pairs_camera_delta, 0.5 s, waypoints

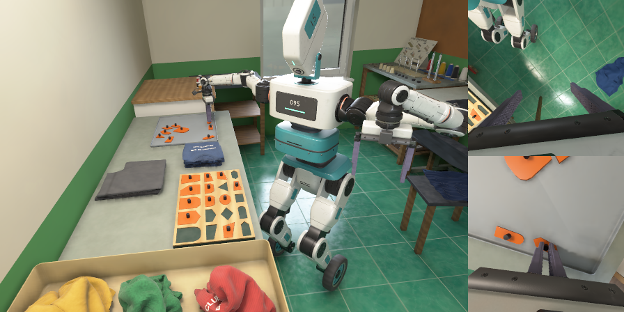R -166 -244 2063, 4 89 46, -28 -43 86, 13. L 450 56 968, 5 89 46, 92 15 -37, 128. Base. Camera 1529, -4 -89 -46

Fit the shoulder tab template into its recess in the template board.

R: position x=-6 y=-33 z=-68 rotation rx=-0.1 ry=-0.3 rz=-0.5 grip=-6 | L: position x=+0 y=+0 z=+0
